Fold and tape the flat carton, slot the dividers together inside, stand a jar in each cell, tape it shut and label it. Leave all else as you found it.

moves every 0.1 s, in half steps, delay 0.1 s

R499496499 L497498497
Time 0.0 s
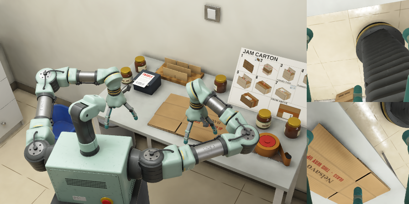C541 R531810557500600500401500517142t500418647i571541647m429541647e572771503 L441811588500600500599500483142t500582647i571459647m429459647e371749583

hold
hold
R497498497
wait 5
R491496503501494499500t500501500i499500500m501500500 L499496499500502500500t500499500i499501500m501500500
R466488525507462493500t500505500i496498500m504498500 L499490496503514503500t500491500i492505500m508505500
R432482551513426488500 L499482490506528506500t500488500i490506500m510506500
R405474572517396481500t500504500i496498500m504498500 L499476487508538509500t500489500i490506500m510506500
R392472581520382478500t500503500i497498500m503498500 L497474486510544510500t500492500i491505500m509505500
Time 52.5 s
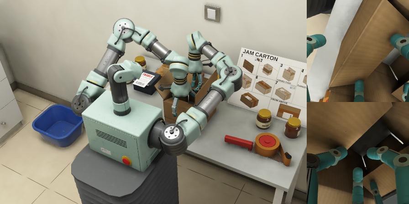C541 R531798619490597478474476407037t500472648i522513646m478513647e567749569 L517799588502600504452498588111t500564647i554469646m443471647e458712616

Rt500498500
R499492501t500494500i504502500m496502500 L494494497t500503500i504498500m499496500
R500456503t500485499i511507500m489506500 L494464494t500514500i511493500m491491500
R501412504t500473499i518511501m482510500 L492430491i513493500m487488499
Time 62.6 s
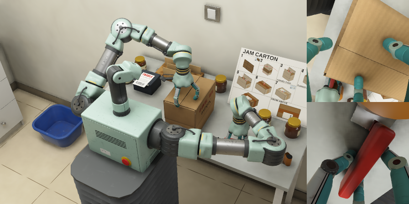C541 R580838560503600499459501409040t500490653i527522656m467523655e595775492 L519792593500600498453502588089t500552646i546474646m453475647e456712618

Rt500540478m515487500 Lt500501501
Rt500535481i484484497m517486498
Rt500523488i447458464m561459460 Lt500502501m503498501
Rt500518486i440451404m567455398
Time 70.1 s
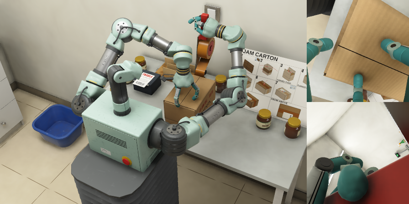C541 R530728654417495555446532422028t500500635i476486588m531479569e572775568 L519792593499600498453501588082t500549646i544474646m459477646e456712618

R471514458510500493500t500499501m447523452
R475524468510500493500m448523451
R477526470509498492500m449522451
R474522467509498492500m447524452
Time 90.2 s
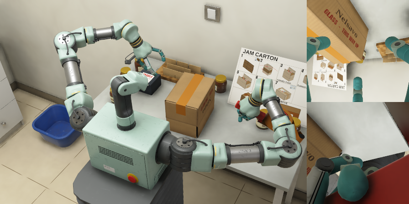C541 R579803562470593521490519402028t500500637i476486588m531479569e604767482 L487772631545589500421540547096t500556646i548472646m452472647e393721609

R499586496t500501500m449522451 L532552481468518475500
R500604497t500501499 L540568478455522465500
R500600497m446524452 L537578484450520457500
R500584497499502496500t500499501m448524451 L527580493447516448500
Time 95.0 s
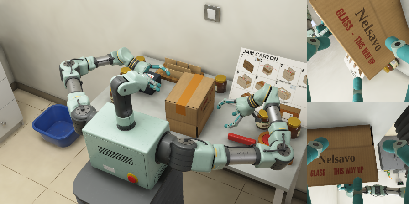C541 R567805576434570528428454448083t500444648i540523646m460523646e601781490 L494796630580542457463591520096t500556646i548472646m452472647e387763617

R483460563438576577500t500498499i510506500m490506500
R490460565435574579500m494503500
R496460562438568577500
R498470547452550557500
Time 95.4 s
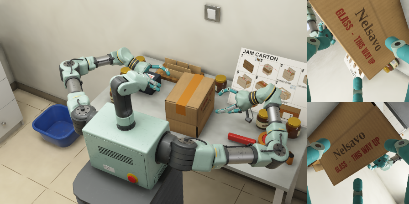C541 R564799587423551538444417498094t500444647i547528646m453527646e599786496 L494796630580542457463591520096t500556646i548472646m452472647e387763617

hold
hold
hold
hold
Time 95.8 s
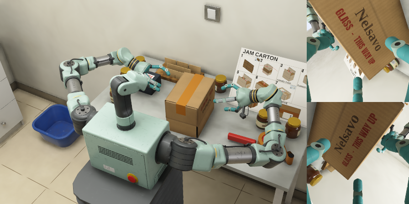C541 R564796592421543543463410520096t500444646i548528646m452528647e597789499 L494796630580542457463591520096t500556646i548472646m452472647e387763617

hold
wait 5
R476530521508496517500 L524532485490496481500
R455560543516492531500 L549562473482492467500
R441572557520490539500 L562574466480490461500
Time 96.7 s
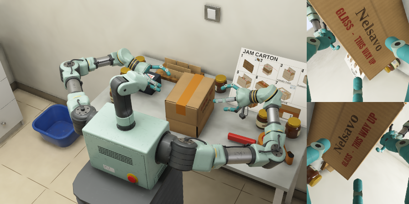C541 R563797593419539543466408518096t500444646i548528646m452528647e597790499 L495798629581539457466592519096t500556646i548472646m452472647e387764617

R442560553519492534500 L557558470482490467500
R448534539512496524500 L547532474489494477500
R456516523508498514500 L537512475493496484500
R470504512504500507500 L524502482
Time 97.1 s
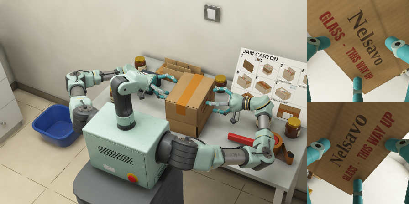C541 R554806601412520542482402509096t500444646i548528646m452528647e590802507 L504807625588520457482598509096t500556646i548472646m452472647e391779617

R483494505503500506500 L514494489497500494500
R486470503507500516500 L511470492493500484500
R483444505518498524500 L514442492492502472500i500500501
R482424504541496514500i501501501m500502500 L513424490514504459500i500499501
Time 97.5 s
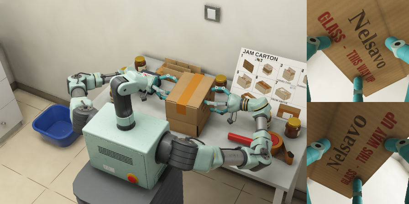C541 R552805602411514543488401506095t500444646i548527646m451527646e588805508 L506805624590513458488599506095t500556646i549473646m452473646e392783616

R483420502565496496500 L512420489545504451500
R486430500590498469500i501501501m500502501 L509430489579504446500
R486444497606500454500 L507444490602504444500i499499501
R487464495617502443500 L507462493616504442500
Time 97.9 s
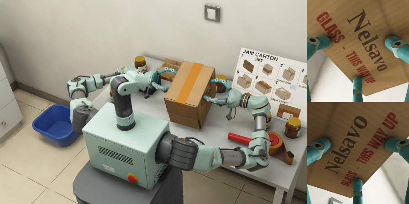C541 R551794602410500544486405472096t500444646i549528646m452528646e586807509 L507794623590500457514595528096t500556646i549472646m452472646e392787615

R486478494623504437500e489516503 L507478493621504439500
R485488493626506435500i500500501e487522498 L507488496626504438500m499500501
R485494493626506432500e485526495 L506494494627504436500i499500501
R483500491626508432500 L506498494626504435500
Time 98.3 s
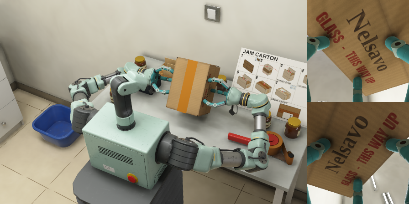C541 R550790601411500545461448424096t500444646i549529646m452528647e585808509 L507790624589499454540551576096t500556646i549471646m452472646e393791614

R486508491626506432500 L507506493624504433500
R486518491624506430500 L507518493624504430500i498501501m498500500e531536492
R485526493623506429500i500499501 L507526493624504430500e531540489
R485534493623508429500i500498501 L507534493623504429500e533542488
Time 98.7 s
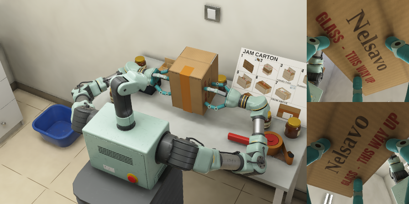C541 R550792600412500548453521414096t500444646i549529647m452528647e584812507 L507792624587499451548479585096t500556646i549471647m452472647e397796613

R485538493623506429500 L507536493623504429500
R487546493622504428500 L507544493622506430500m498501501
R490556493616502425500m499501500 L503556494622508436500m498501501
R496582493602496419500 L499582499618510450500i499502501
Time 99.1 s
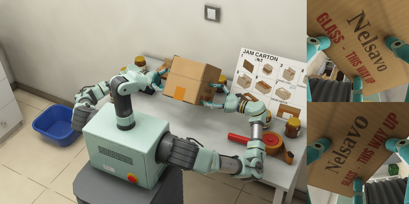C541 R549798599414502551472582450096t500444646i548529647m452528647e581817504 L507798624586501449530418549096t500556646i548471647m451471647e400802611

R503604492580494415500i501498500 L493604501611512468500
R509608489544492422500i500500499m499500500 L487606504591510496500i500500499
R512596486511492434500m500499500 L484596504566508520500i501499499m501500499
R510582487488494445500t500500501 L484582504546506536500t500501501
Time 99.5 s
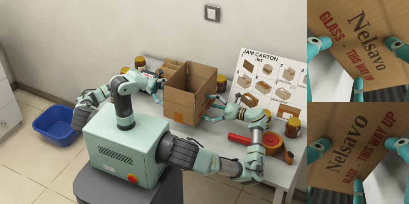C541 R550814597416516552510599487096t500445646i549527647m451529647e581818500 L505814625584516449516401496095t500555646i547473647m450472647e401805610

R510572487478498451500t500499501 L487572504533504540500t500502501m501500499
R509562492478500460500e517474506 L490560504525502537500t500504501
R506550494482500467500t500495501e511482509 L493550501519500532500
R502532496488500479500t500494501 L496532498t500507501
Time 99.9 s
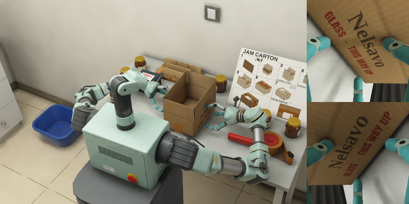C541 R553826595422539548533592479093t500449647i549528646m451528647e585814498 L503826626579539452533408479093t500552646i548472647m451473646e400801612

Rt500492500 Lt500507501
Lt500506500
Rt500496500 L504504493503502506500
hold
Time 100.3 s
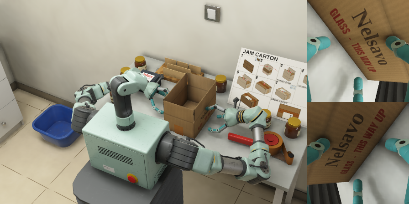C541 R554829595424545547538589476097t500443646i549528646m451528647e586813498 L502829627577545454538410477097t500557647i548472647m451473646e400800612

hold
R510494490495498491500 L487492504505502509500
R529480478490498487500t500499500 L467480515508502514500t500502501
R546442467486500477500 L450442526514500523500t500501501
R557402462481500468500t500502500 L438404534519500532500t500498500
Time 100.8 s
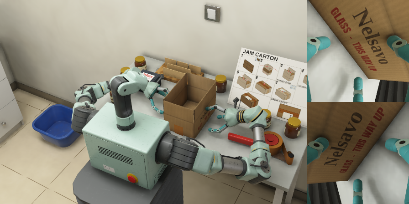C541 R555829594425547546540588475098t500441647i549528646m451528647e587812498 L501828628575547454540412475098t500559647i548472647m451473646e399798613

R559374460478500463500t500502500 L438372534525500537500t500497499
R557362462475498457500t500505500i496498500m504498500 L440362533525496543500t500495499i497502500m504502500
R543368467474492450500t500512500i489494500m510494500 L453368529517472553500t500488500i490506500m511506500
R530376474474482441500m510494500 L467378521509446564500t500489500i490506500m511506500
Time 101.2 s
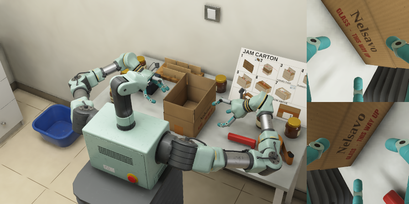C541 R564813588435564540555577467096t500443647i548527646m452528647e595796497 L491813633565564460555424466096t500556646i548472647m451473646e394782617

R516386479473476437500t500509500i489494500m510494500 L478388515504424571500t500491500i490506500m511506500
R512390480472472433500t500511500i490494500m510494500 L486392514504412574500t500489500i490506500m511506500
R510392482473470432500t500511500i490494500m510494500 L488394514503408575500t500489500i490506500m510506500
R509392483473470432500t500512500i490494500m511494500 L491394514504406576500t500488500i489506500m510506500
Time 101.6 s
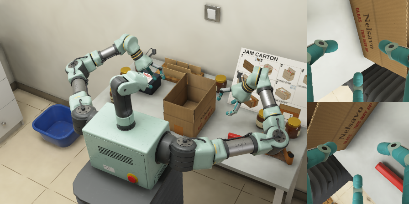C541 R569796584456586523579550465069t500456647i536521647m463521647e599772506 L486796637547586481586450487069t500544647i537479647m464480646e396763620

R507394482473470432500t500512500i490494500m511494500 L491394514504406576500t500488500i489506500m510506500
R507400482475472433500t500512500i490494500m511494500 L491398514504410574500t500488500i489506500m510505500
R505424485481480452500t500509500i493496500m507496500 L491422508505434554500t500496499i495503498m505502499
R504454490489488471500t500509497i489494496m511493496 L494452503502460531500t500486495i482511492m518510492
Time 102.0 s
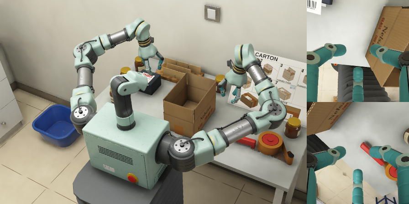C541 R571781581488599505596513475040t500471647i524514647m476514647e596747515 L484781640514599498594488532040t500529647i524486647m476487647e411740620

Rt500503500i497499500m503498500 Lt500498499i497502499m503502499
R499492499t500508497i490494496m510494496 Lt500486495i484509493m516509493
Rt500518492i479488487m521488487 Lt500503503i506496504m494496504
Rt500502499i497498499m504498499 Lt500495499i494504498m506503498
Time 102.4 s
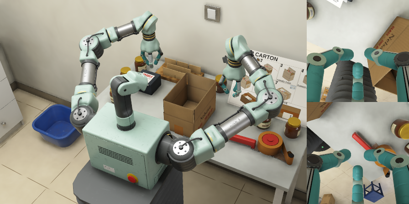C541 R573775580500600500598500480023t500479646i517510645m483509645e593739516 L483775641500600500588500548019t500520644i514492643m486492643e418732618

Rt500494503i508505504m492505504 Lt500507504i509495505m491495505
Ri512508507m488508507 Lt500504502
L500500497
Lm496498501
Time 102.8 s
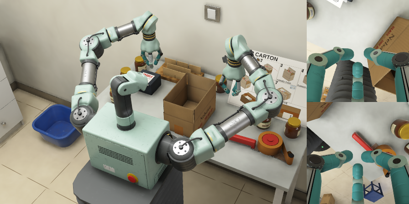C541 R572775580500600500598500480020t500481646i515509645m485509645e593738516 L483775641500600500588500548023t500521646i516491646m484491646e418732617

Li502499500
hold
hold
B500501498
B499505491
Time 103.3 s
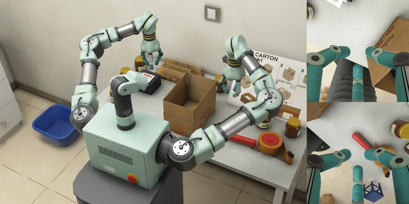C541 R572775580500600500598500480026t500479646i518510646m482510647e593738516 L484776641500600500588500548030t500523647i520489647m480489647e418732618

B498510480
B498516468
B498521458
B497526448
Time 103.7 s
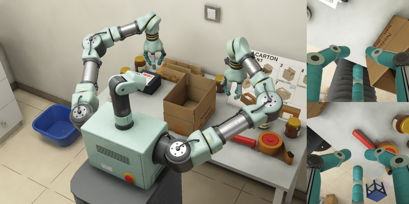C541 R574775576500600500597500475026t500479646i518510646m482510647e590738511 L488775641500600500590500543030t500523647i520489647m480489647e421732621

B496530440
B496534432
L497498497 B497537426
B497539421
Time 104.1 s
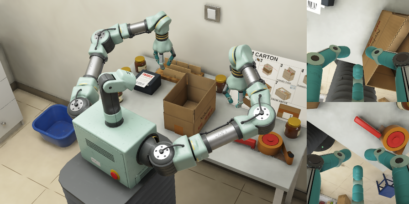C541 R574775561500600500591500459026t500479646i518511646m482510647e580738494 L500775639500600500596500528030t500523647i520489647m480489647e431732630

B496541418
B496542416
B496542416
B496542417
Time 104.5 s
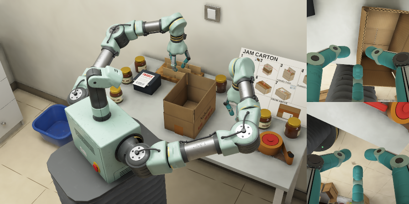C541 R571775540500600500579500439026t500479646i518511646m482510647e561738474 L517776633500600500600500505030t500523647i520489647m480489647e448732640

B496541419
B497539423
B497535429
B497532436
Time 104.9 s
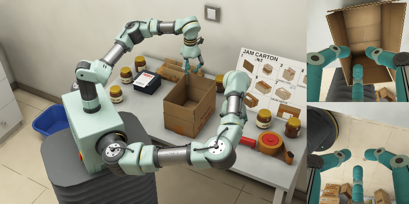C541 R562775521500600500563500423026t500479646i518511646m482510647e538738458 L531775624500600500598500482030t500523647i520489647m480489647e466732647

B497528444
B497523453
B497518463
B498513473
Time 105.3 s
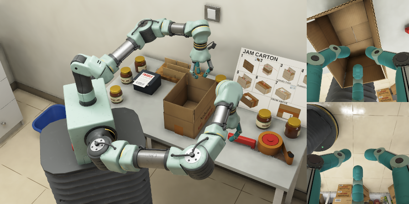C541 R554775509500600500550500413026t500479646i518511646m482510647e520738451 L541776615500600500594500466030t500523647i520489647m480489647e480732648

B499508484
hold
hold
hold
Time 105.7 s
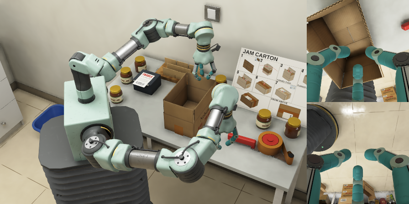C541 R551775505500600500545500411026t500479646i518511646m482510647e514738449 L543776612500600500592500461030t500523647i520489647m480489647e485732648

hold
hold
hold
hold
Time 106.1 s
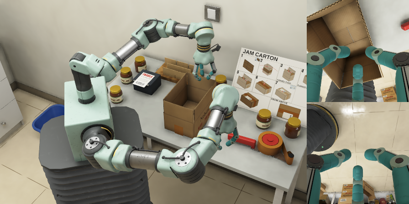C541 R551775504500600500545500411026t500479646i518511646m482510647e514738449 L544776612500600500592500461030t500523647i520489647m480489647e485732648

hold
R492494521501492499500 L481500541500474500500
R489490544501482499500 L463502583499450499500
R485486565503474497500 L448504622499428499500
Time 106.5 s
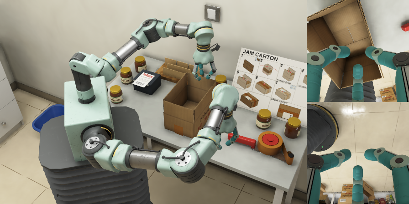C541 R551775505500600501546501411026t500479646i518511646m482510647e514738449 L543776614500600500594500466030t500523647i520489647m480489647e484732649

R483484575503472497500 L442504639499420499500
R481484576503472497500 L439506642499416499500
R484486573503472497500 L439506639499416499500
R486486572503470497500 L441506637499416499500
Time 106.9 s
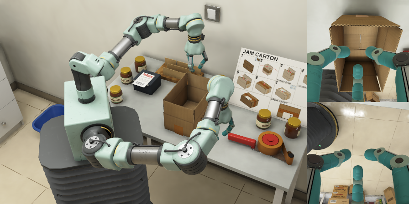C541 R549773517501600502559501419026t500479646i518511646m482510647e516737455 L534777635501600499600499507030t500523647i520489647m480489647e473735662

R484486570503470497500 L441506637499416499500
R484486570503470497500 L441504637500416500500
R483486572503472497500e516496560 L441504637500416500500
R483486572503472497500e516498563 L441504637500416500500
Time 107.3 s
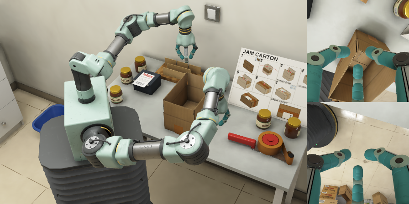C541 R547771528502600504571501430026t500479646i518511646m482510647e519735463 L526778656502600499587498550030t500523647i520489647m480489647e460738673

R484486570503472497500 L441506637501416499500
R484486570504470499500 L442506636501416499500
R484486570504470499500 L443508635501418499500
R484486570504470499500 L448516630500416497500
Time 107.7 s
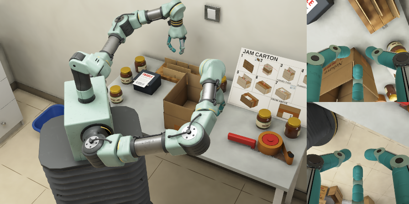C541 R545770540503600505581501442026t500479646i518511646m482510647e520734472 L517779678503600500556498583030t500523647i520489647m480489647e449741679

R484486570503472497500 L455530626500416497500
R486486569503472497500 L466548621501416499500
R484486570503472497500 L478564616501418499500
R486486569503472497500 L489580610501418499500
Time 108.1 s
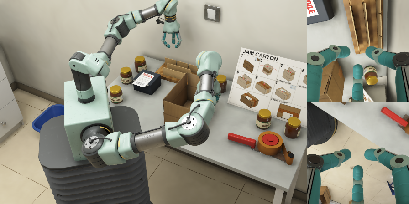C541 R543768551503600507589501455026t500479646i518511646m482510647e521732482 L510785698504600501514498599030t500523647i520489647m480489647e442745682

R486486569503470497500 L495592605501416499500
R483486569503470497500 L499600603501416499500
R485486565503472497500e496496568 L501596596503420500500
R488490548503480497500 L499570571503442500500
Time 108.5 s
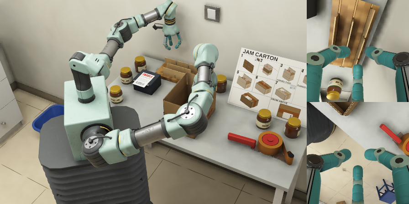C541 R541766562503600509595500469026t500479646i518511646m482510647e520729491 L510799715503600503470498595030t500523647i520489647m480489647e445752682

L498540538503466500500
hold
R496496498
hold
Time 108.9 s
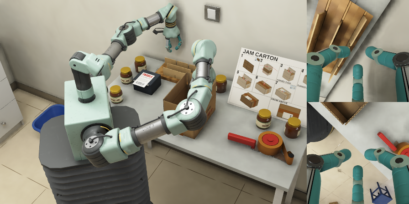C541 R540765567503599510597500476026t500479646i518511646m482510647e520729497 L510807723502600504451497587030t500523647i520489647m480489647e450755680

hold
hold
hold
R499498496 L500496494
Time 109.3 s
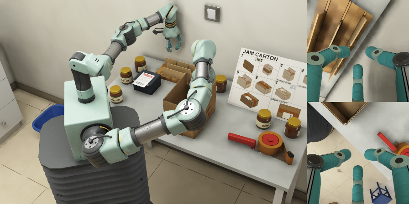C541 R540765567503599510597500476026t500479646i518511646m482510647e520729497 L510807723502600504451497587030t500523647i520489647m480489647e450756680

L499494493
hold
R499498496
hold
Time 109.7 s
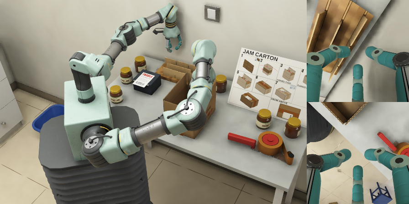C541 R540765567503599510597500476026t500479646i518511646m482510647e520729497 L510806722502600504451497587030t500523647i520489647m480489647e450756680

hold
L500532497
L502568496t500497500i497501500m503501500
L502594496t500492497i491505496m509505496
L502596496t500498500i498501500m502501500
L500582494t500492496i490506495m510506495
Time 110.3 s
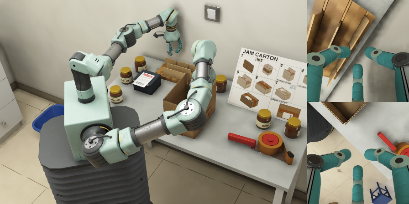C541 R540765567503599510597500476026t500479646i518511646m482510647e520729497 L511814722502600504451497587024t500520646i517490646m483490646e450760680

L497568494t500499501i500500502m500500502
L497542494t500497501i499501502m501501502
L496522496i501500503m499500503
Lt500497501i498501501m503502501
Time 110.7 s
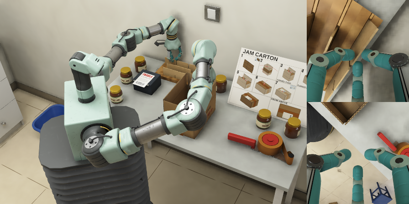C541 R540765567503599510597500476026t500479646i518511646m482510647e520729497 L511826722502600504451497587015t500516646i513492646m487492646e450766681

Lt500496500i496502500m504503500
Lt500495500i495503500m505503500
Lt500495500i495503500m505503500
Lt500495500i495503500m505503500
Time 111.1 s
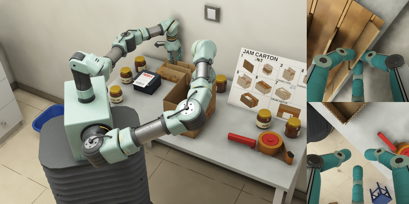C541 R540765567503599510597500476026t500479646i518511646m482510647e520729497 L511828722502600504451497587008t500512646i511494647m490494647e450766681

Lt500495500i500500499m503502500
Li497502499m502501499
Lt500487492i482510488m517509488
Lt500477483i468519474m530517474
